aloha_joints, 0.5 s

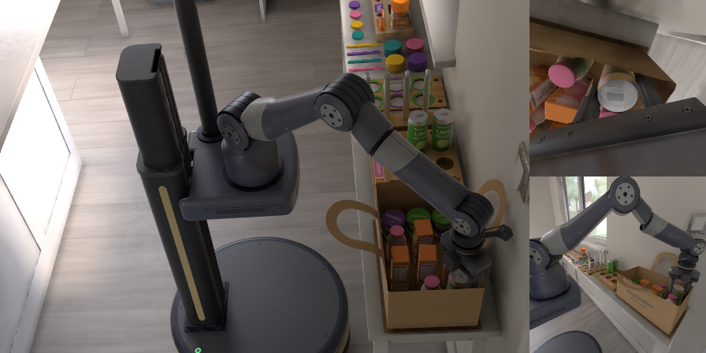R joints 39 62 50 0 69 -69, 532 -381 113, -1 0 -100, 50 -87 0, 53. Torso joints 497. Base. Camera 257 -1338 1468, -9 69 -72, 99 2 -11
[0.679, 1.074, 0.876, -0.002, 1.196, -1.197, 0.48, 0.497, 0.000, 0.000, 0.000]

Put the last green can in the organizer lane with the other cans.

[0.678, 0.989, 0.830, -0.002, 1.328, -1.196, 0.43, 0.497, 0.000, 0.000, 0.000]
